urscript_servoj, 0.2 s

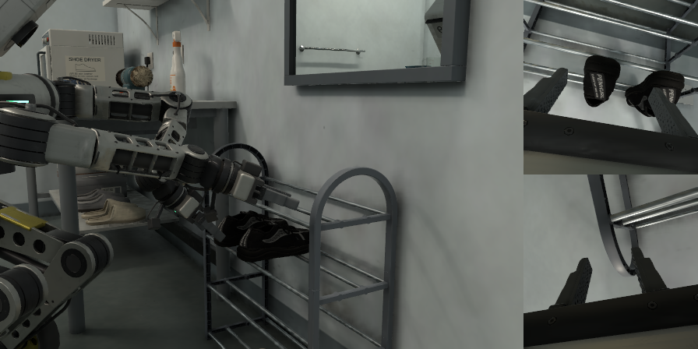R joints 81 7 -99 61 -159 27 -106, 691 67 567, 82 44 -38, -47 88 0, 52. L joints 86 38 -122 114 37 -90 136, 449 251 437, 49 48 -72, -70 71 -1, 104. Torso joints 8. Camera 908 -877 778, -27 95 -16, 96 28 0
servoj([1.4128, 0.1281, -1.7231, 1.0656, -2.7809, 0.4717, -1.8434]) # right
rq_move(135) # right
servoj([1.5032, 0.6686, -2.1278, 1.9980, 0.6513, -1.5710, 2.3713]) # left
rq_move(13) # left
set_torso([0.008])

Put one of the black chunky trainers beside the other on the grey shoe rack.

servoj([1.4278, 0.2326, -1.7066, 1.2668, -2.8109, 0.5662, -1.8173]) # right
servoj([1.5030, 0.6683, -2.1270, 1.9971, 0.6529, -1.5712, 2.3698]) # left
